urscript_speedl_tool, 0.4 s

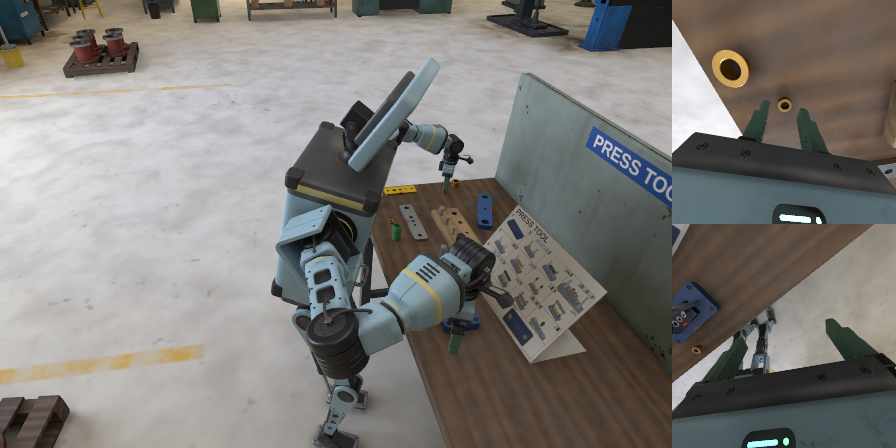R 266 772 638, 0 100 0, -25 1 -97, 110. L 507 1047 1699, 0 100 0, -33 -1 -94, 39. Base. Camera 1087, 0 60 80, 100 0 0

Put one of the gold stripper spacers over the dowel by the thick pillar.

speedl(in_tool([0.000, 0.000, 0.000, 0.00, 0.00, 0.00]), a=5) # right
rq_move(0) # right
speedl(in_tool([0.001, -0.001, 0.005, 0.00, 0.00, -0.02]), a=5) # left
rq_move(164) # left
set_base([0.000, 0.000, 0.000])
